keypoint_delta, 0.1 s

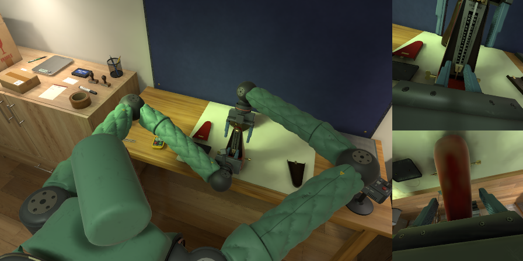R 183 836 842, -15 91 -40, 94 0 -34, 90. L 166 891 804, 34 21 92, 94 1 -35, 28. Base. Camera 999, 0 69 73, 100 0 0

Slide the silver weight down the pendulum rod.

R501484509502500499502499499 L488498505500499500500499499 B500500500
